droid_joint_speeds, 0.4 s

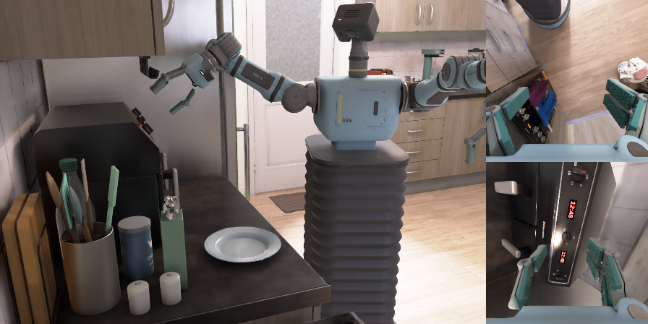R joints 15 119 111 -111 90 -16, 330 -588 349, 30 -75 -59, 38 -48 79, 70. L joints 105 0 2 0 -107 0, 552 212 221, 0 0 -100, 0 100 0, 120. Torso joints 348. Camera 1483 -312 500, -96 -6 -28, -5 100 -2

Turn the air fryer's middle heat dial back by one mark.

[0.01, 0.08, 0.04, 0.07, -0.01, 0.04, 0.41, 0.02, 0.01, -0.05, 0.00, 0.03, 0.00, 0.00, 0.000]
